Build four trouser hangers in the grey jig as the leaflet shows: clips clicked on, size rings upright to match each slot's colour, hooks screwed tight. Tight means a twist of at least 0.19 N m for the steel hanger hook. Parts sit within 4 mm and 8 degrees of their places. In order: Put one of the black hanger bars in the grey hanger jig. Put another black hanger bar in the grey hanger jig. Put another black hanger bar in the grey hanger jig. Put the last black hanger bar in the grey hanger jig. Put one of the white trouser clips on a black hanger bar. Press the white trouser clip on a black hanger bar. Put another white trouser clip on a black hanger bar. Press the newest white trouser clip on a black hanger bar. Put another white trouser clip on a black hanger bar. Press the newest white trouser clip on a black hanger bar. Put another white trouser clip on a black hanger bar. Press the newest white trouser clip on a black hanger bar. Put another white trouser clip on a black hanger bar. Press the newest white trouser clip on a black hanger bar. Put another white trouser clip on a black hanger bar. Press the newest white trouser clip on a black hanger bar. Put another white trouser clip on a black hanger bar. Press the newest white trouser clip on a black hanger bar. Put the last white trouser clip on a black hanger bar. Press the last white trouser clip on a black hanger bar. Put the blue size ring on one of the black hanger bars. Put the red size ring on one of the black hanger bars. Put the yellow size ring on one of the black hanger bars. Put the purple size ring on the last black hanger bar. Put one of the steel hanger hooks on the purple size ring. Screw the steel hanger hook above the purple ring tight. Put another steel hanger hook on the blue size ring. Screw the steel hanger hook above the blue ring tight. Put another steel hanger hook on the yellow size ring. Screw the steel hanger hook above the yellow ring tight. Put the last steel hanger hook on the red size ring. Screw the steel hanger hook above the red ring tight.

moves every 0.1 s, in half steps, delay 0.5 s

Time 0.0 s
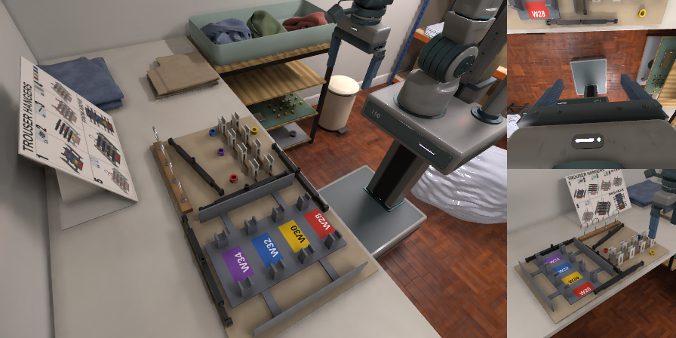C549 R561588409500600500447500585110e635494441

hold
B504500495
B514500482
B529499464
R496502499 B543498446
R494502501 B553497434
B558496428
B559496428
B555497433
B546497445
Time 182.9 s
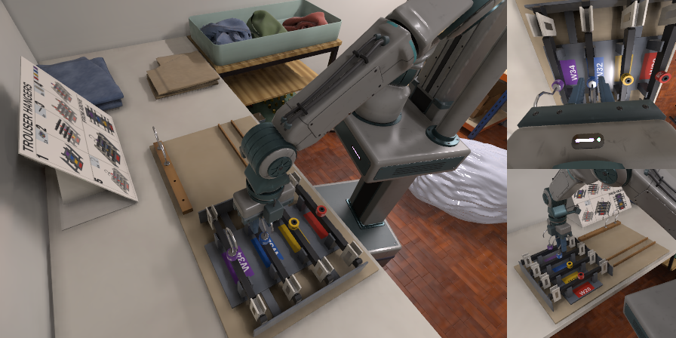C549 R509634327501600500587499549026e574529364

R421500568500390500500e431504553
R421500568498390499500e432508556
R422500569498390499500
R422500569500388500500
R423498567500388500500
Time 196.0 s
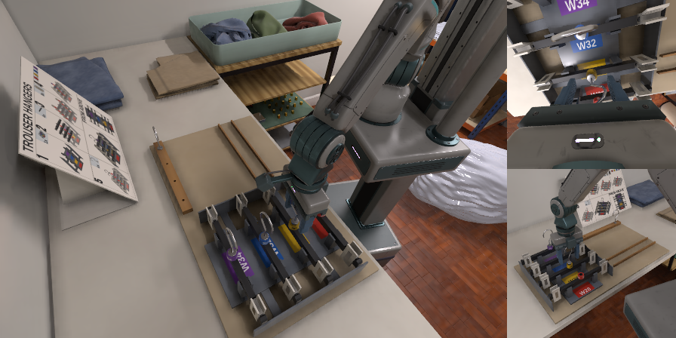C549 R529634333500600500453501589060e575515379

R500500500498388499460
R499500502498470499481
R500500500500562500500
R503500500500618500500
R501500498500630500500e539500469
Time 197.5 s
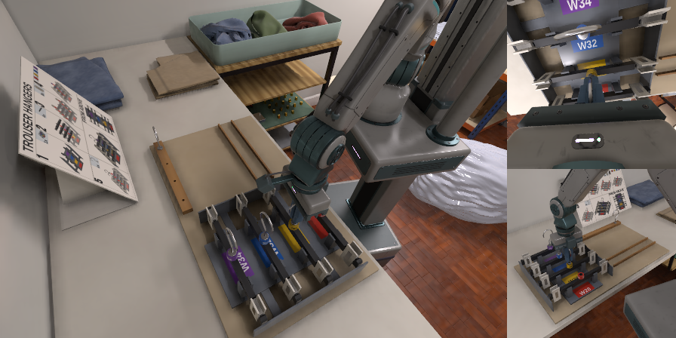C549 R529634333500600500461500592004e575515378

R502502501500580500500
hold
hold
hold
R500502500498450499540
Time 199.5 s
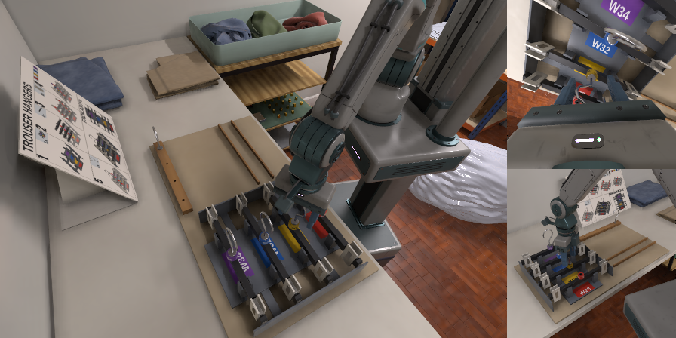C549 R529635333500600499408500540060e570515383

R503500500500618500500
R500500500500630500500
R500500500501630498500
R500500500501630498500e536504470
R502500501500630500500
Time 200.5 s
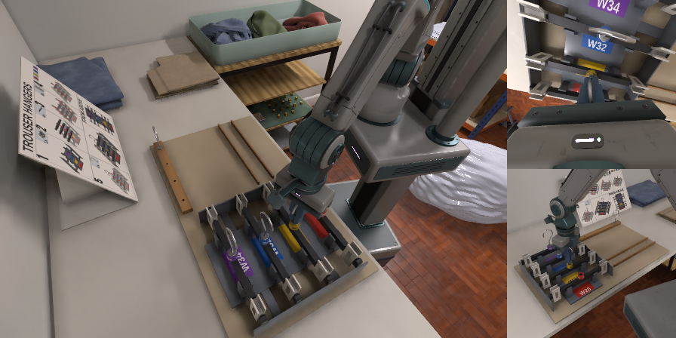C549 R529635333500600500433500574004e571515381

R502502501500630500500e539516469
R502502501500614500540
R500502500500530500540
R500502500498436499540
R499498502498382499519
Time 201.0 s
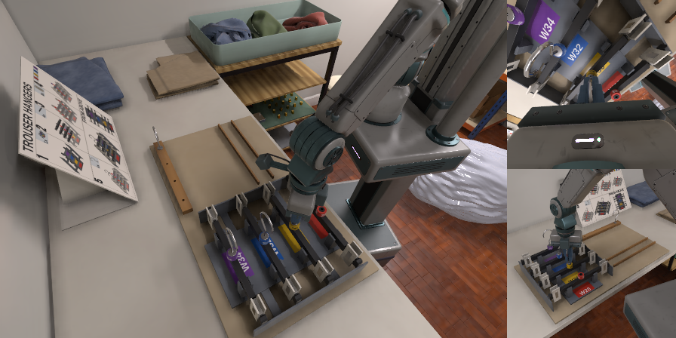C549 R529635333500600500537500593004e580517374

R499498502500370500500
R500498500500370500500
R500500500498370499500
R500498500497370500500e471492525
R500500500499372502500
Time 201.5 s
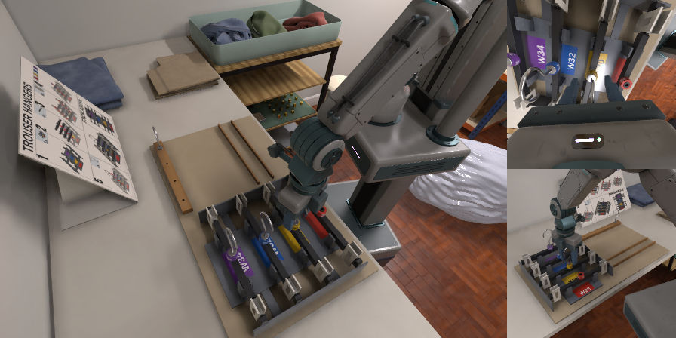C549 R529635333500600500560500580059e584519371

R501500498500372500500
R499500502500370500500
R499500502500370500500
R500500500500370500460
R500500500500372500460
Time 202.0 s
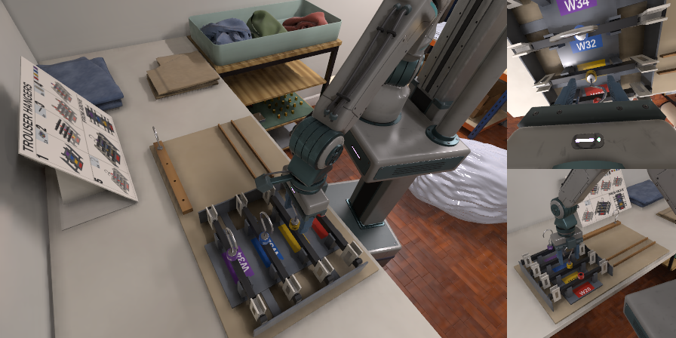C549 R529635334500600499464501593059e575516378

R499500502498388499460
R500500500498470499474
R500500500500562500500
R501500498500618500500e537498471
R501500498500630500500
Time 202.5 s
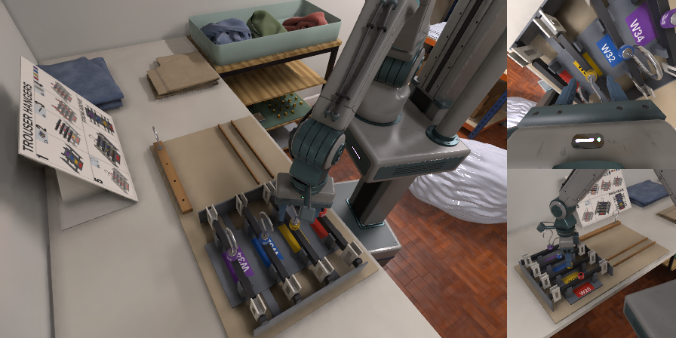C549 R529635333500600500400500496041e566515385

R500500500500632500500
R500500500500630500500
R500500500500630500500
R500502500500630500500
R500502500501630498500
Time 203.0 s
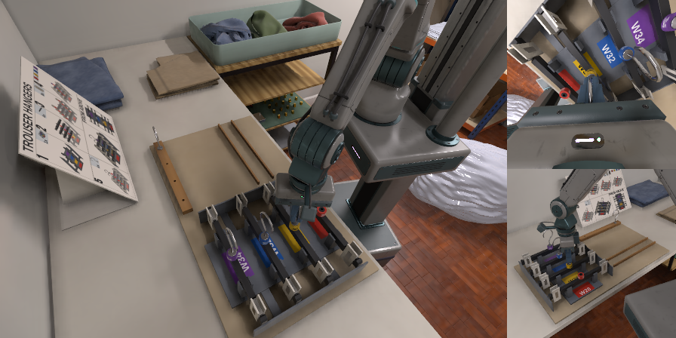C549 R529635333500600499400500504004e566515385

R499502502501630498500
R499502502500630500500
R500502500500630500500e539514469
R500502500500628500500
R500502500501612498540
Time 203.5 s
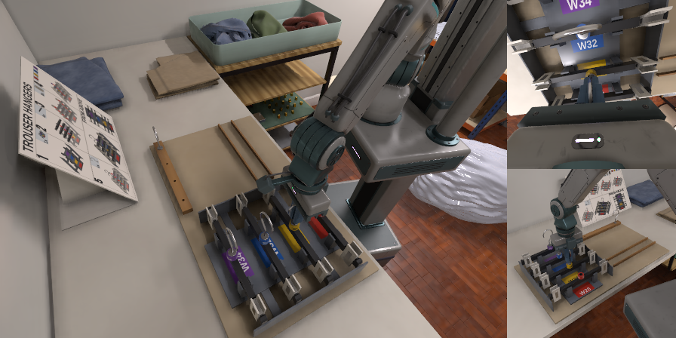C549 R529635333500600500461500592004e575516378

R502502501500530500540
R500502503498438499540
R499498502497382500515
R497498500499370502500
R501498498499370502500
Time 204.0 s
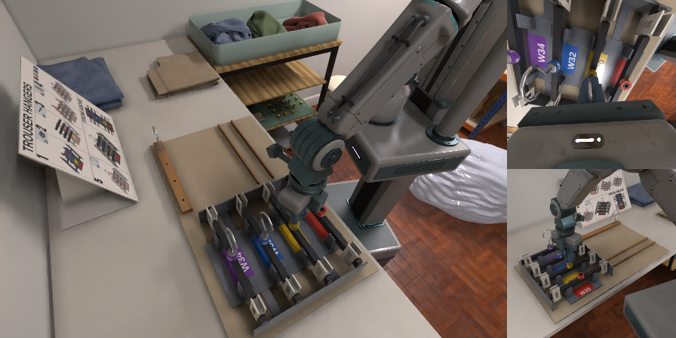C549 R529635333500600500573500568004e584519371

R500500500500370500500e469492524
R499500502500370500500
R500500500500370500500
R500498500500372500500
R500498500500372500500
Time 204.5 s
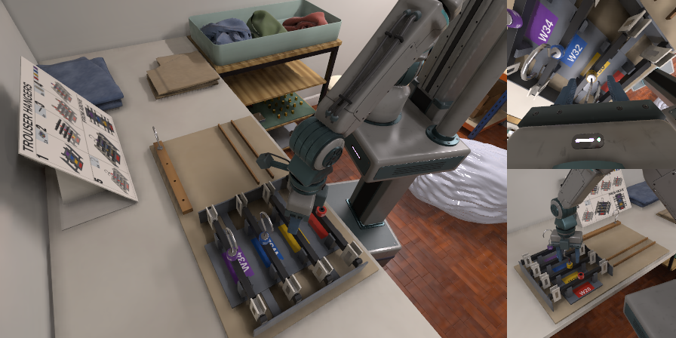C549 R529635333500600499530501595059e580517374

R500500500498370499500
R500500500498370499460
R499500502500372500460
R500500500499380502462e475500519
R500500500500420500500
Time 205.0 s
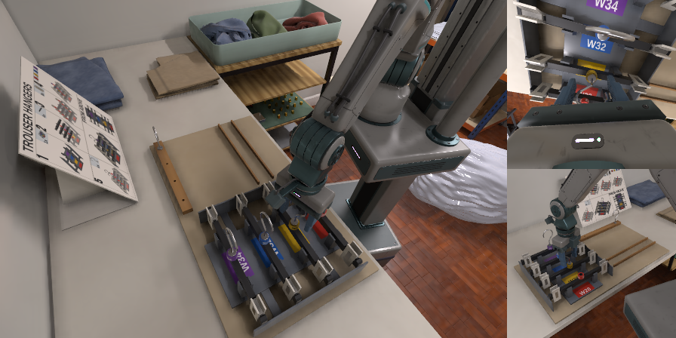C549 R529635333500600500427500568059e571515381

R500500500500466500500
hold
hold
hold
hold
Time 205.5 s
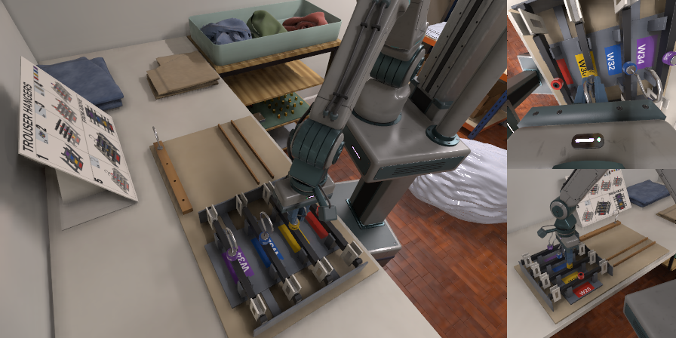C549 R529635333500600499406500465011e563515387

R502500501500550500500
R502500501500600500500
R502502501500628500500
R500502500501630498500
R500502500501630498500
R500502500501630498500
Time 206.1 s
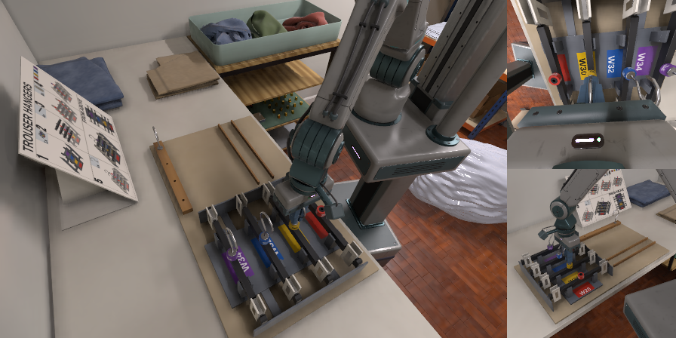C549 R529635333500600499412500452004e562515387

R502502501500630500500e537506471
R502502501500628500500
R502502501501628498500
R502502501501630498500
R503502500501630498500
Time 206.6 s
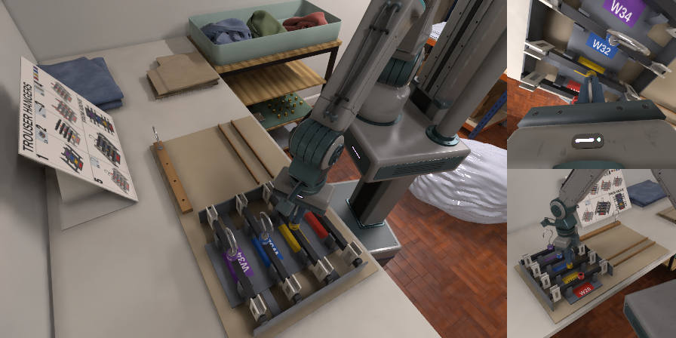C549 R529635333500600500418500557004e569515382

R503502500500630500500
R503502500500630500500e537518468
R502502501500622497500
R500502500498580499500
hold
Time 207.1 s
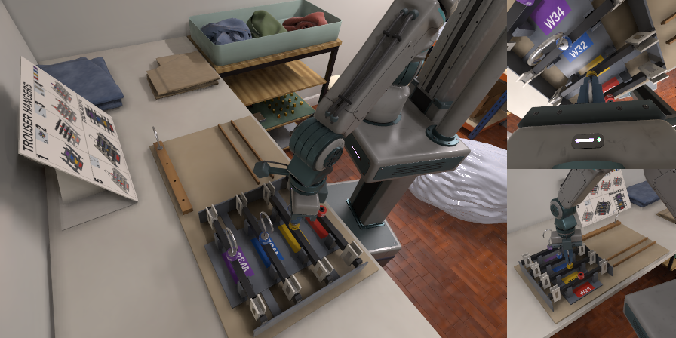C549 R529635334500600500516500599004e578517375

hold
R502502501500502497500
hold
hold
R502502501498502499522
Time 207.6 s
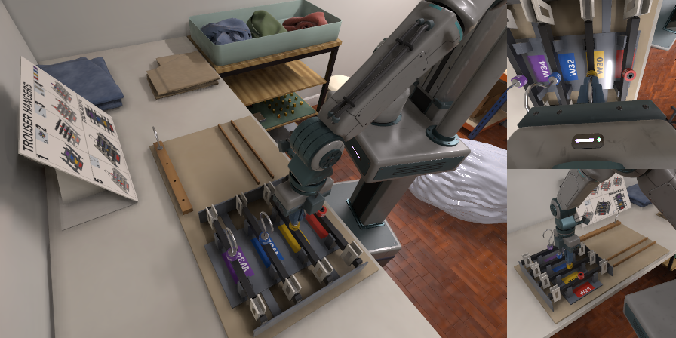C549 R529635333500600500587501549004e586520369

hold
R500500500
hold
R495496506
R490492520
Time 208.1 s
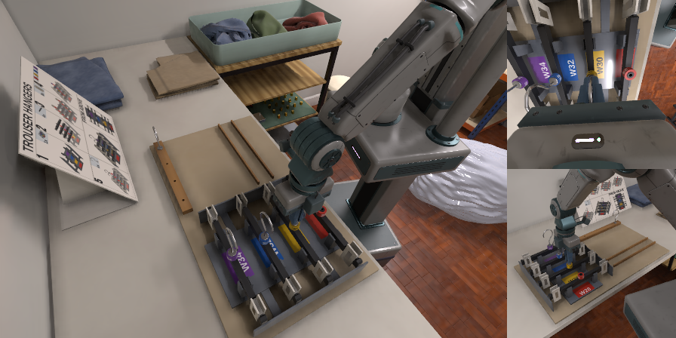C549 R529635333500600500588500548004e587520369

R476484545500496500500
R458474571500490500500
R436474587500466500500
R413484587500428500500
R397494582500400500500e417498542
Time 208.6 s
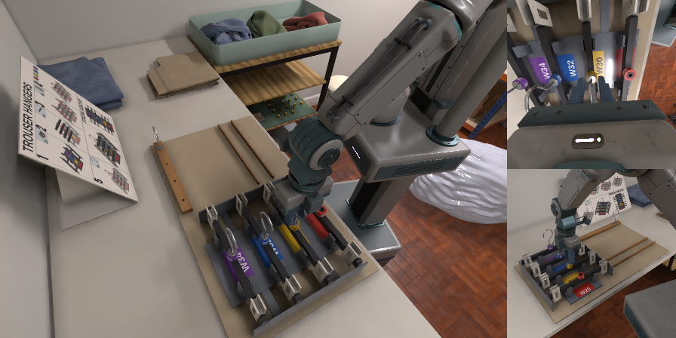C549 R528635334500600499588500548026e586520369

R389498579500392500500
R390498577500390500500
R390500577500390500500
R389500576500390500500
R389500576500388500500
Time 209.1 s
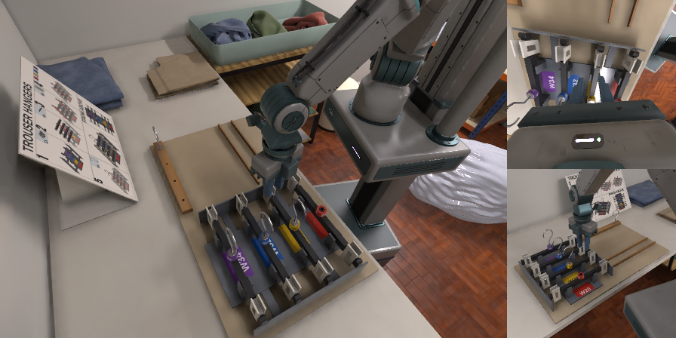C549 R516631350500600499574500568026e577515378

R389500576500388500500
R390500577500390500500
R390500577499390502500
R390500577499390502500e425546561
R389500576499390502500e427556562
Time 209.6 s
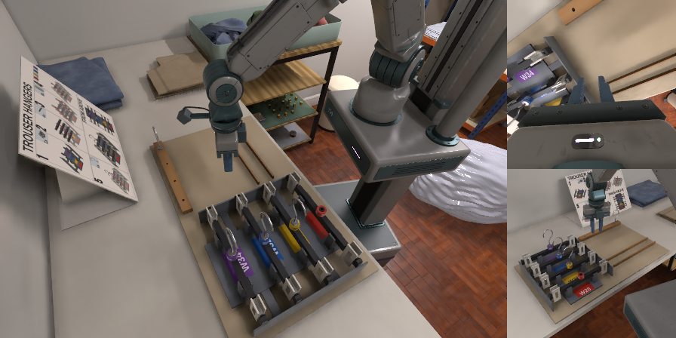C549 R485631371501600500479500598026e554518390

R390500574500390500500e427566562
R393500574500394500500e430574565
R401502570499400502500e435578556
R419506556499418502500
R444506537499446502500
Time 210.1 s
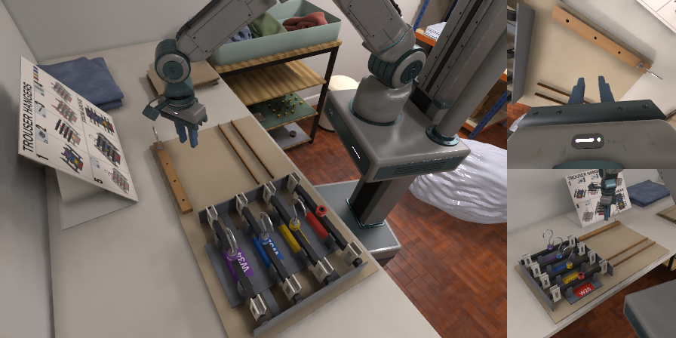C549 R460630388500600501412500547026e534527406

R469504521500472500500
hold
hold
hold
R500500500
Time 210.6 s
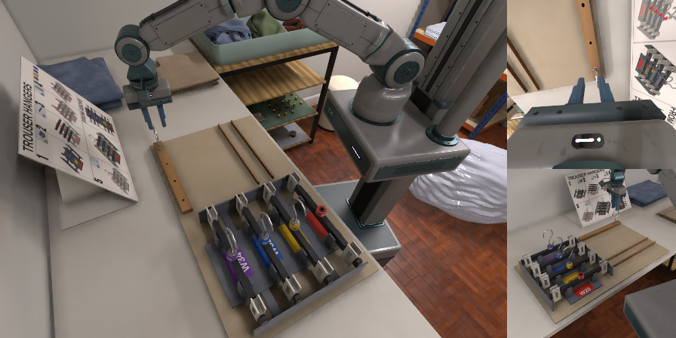C549 R433631406500600501409500459026e517546420

hold
hold
R498512499499500502500
R498528499
R498552499
R500568500
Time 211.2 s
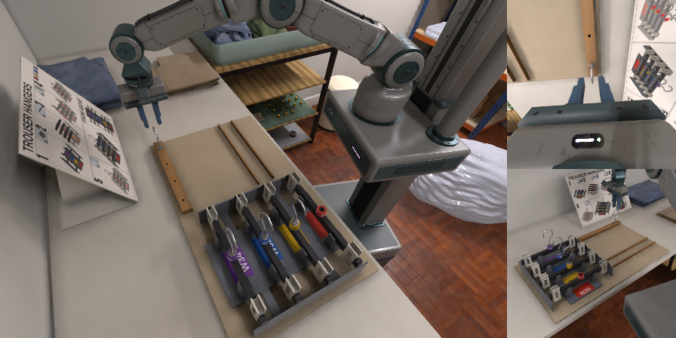C549 R430632408500600501412500452026e514551422

R500576500
R500568500
R500550500
R500530500
R500514500
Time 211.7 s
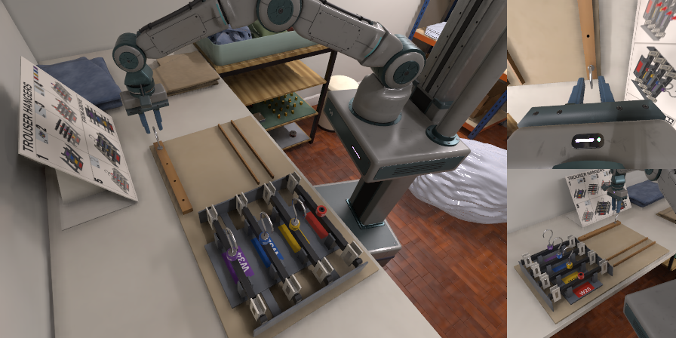C549 R430639407499600500412500452026e514553422

R500504500
hold
R500498500500500500474
hold
hold
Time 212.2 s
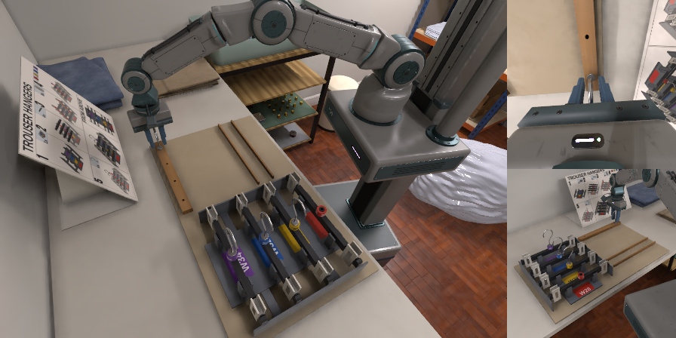C549 R430652407500600500412500452026e511560421

R500500500
hold
hold
R500482500
R500460500
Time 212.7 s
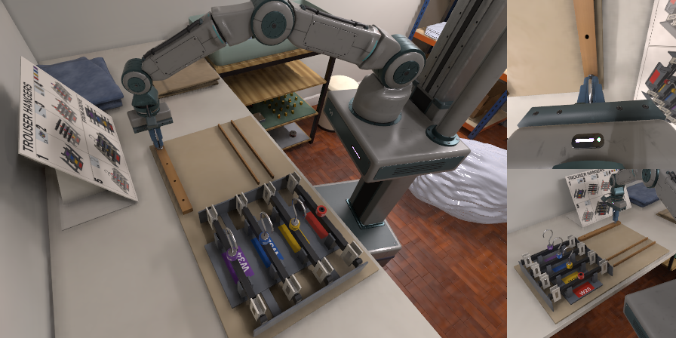C549 R430652407500600500412500452004e511560421

R503420500
R512396494
R545396474
R586420450
R617452433
R629478427
R631496424
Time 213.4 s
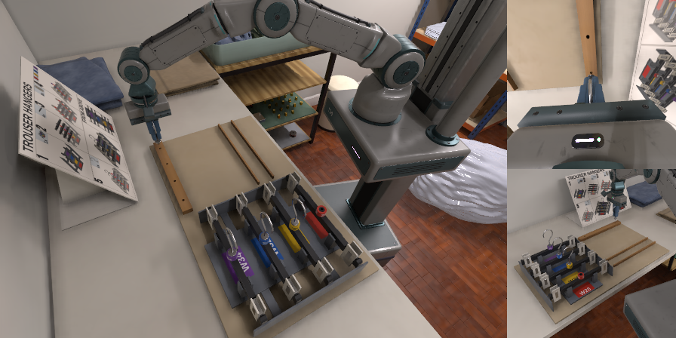C549 R430642407499600500412499452004e512556422

R631500424
R631500424
R631500424
R631500424e571454466
R631498424e571458466
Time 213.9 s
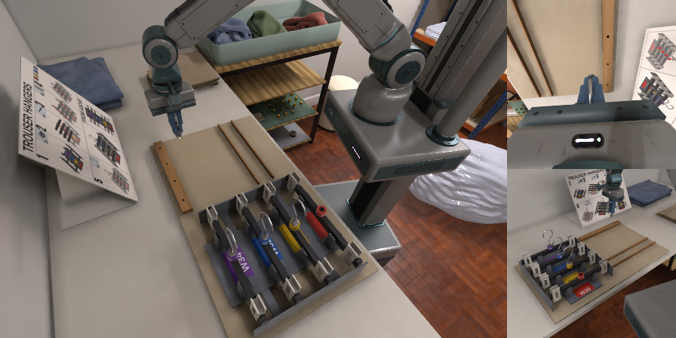C549 R454627394499600500412499452004e528530418

R630498426e569464469
R630500426e565470474
R630500426e562476475
R631500424e559478475
R628498424498500499500e558482474
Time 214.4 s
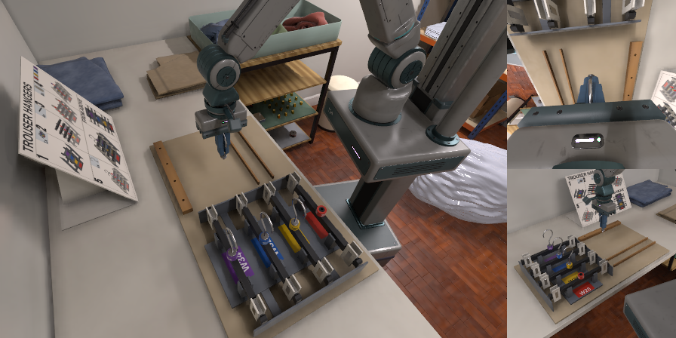C549 R488627376499600500412499452004e546514410

R627500426
R622502430
R611506437
R574518459
R533528480
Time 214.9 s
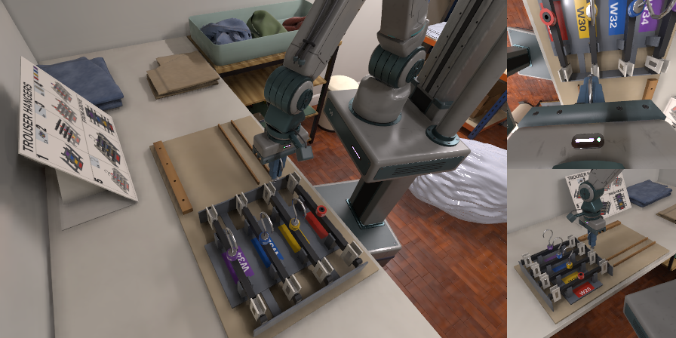C549 R521627357499600500412499452004e563507403

R505522496
hold
hold
hold
hold
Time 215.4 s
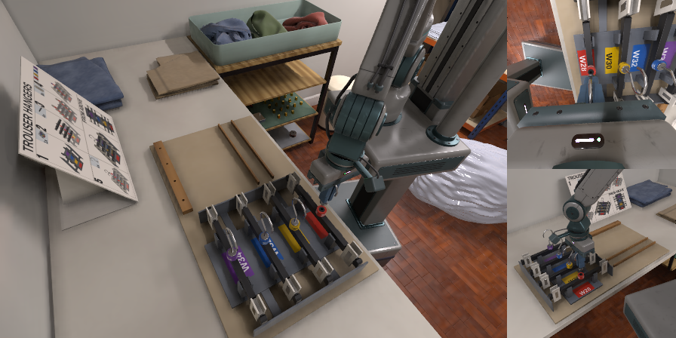C549 R546629343499600499412499452004e574505397

R499502502
R499508502
R499512502
R500512500
R500510500
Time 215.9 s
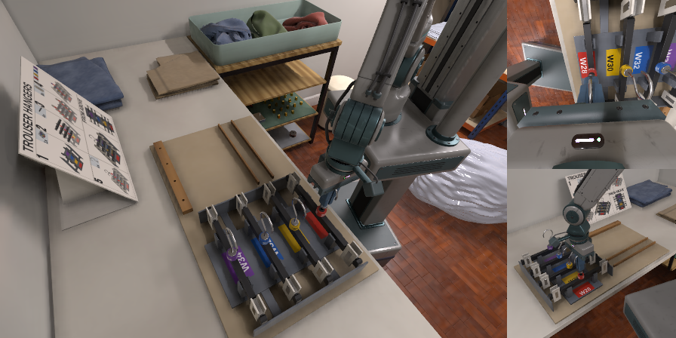C549 R547631343500600499412500452004e573506395

hold
hold
R500500500
hold
hold
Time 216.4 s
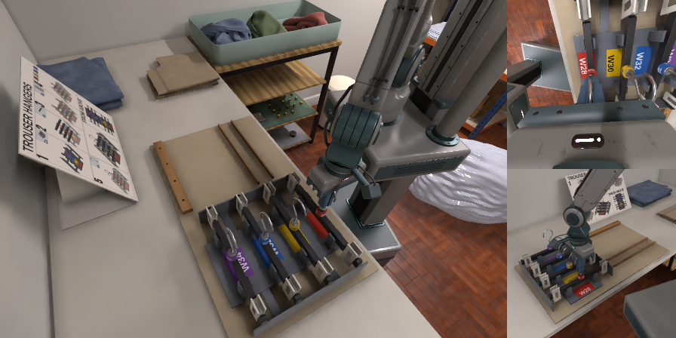C549 R547634343500600499412500452004e572507394

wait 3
R500500500498550499500
R500500500500600500500
R500500500500628500500
R500500500500628500500
R500500500498628499500
R500500500500628500500
